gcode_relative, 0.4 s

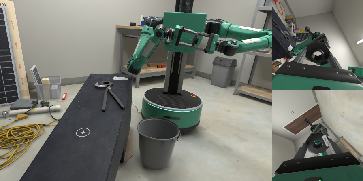R 465 42 828, 5 98 -17, -38 -14 -91, 75. L 464 61 826, -10 -98 16, -35 18 92, 75. Camera 1643 -118 874, -93 -14 -33, -16 98 6

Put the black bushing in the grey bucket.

T1 G91 G1 X0.0 Y0.0 Z0.0 A0.0 B0.0 C0.0 S65.0
T2 G91 G1 X0.0 Y0.0 Z0.0 A0.0 B0.0 C0.0 S92.1
